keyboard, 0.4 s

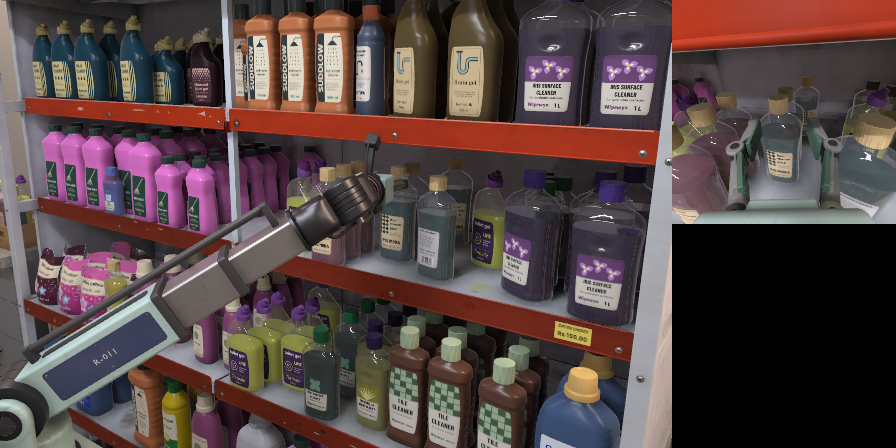R 113 232 1261, 40 0 91, 91 0 -40, 57. Base. Camera 1530, 0 25 97, 100 0 0

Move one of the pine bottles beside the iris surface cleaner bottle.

> d42 f1 s67 q19
